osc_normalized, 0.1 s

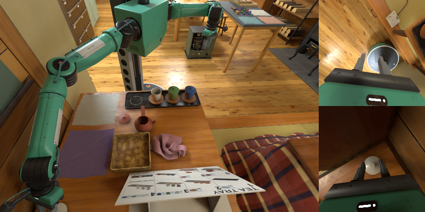R 313 -1044 65, 13 -48 -87, -97 -25 -1, 40. L 468 159 219, -1 0 -100, -26 -97 0, 40. Base. Camera 672 -885 725, -31 57 -76, 86 50 2

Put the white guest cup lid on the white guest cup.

[0.000, -0.001, -0.012, 0.000, 0.000, 0.000, 0.27, 0.000, 0.000, 0.000, 0.000, 0.000, 0.000, 0.27, 0.000, 0.000, 0.000]
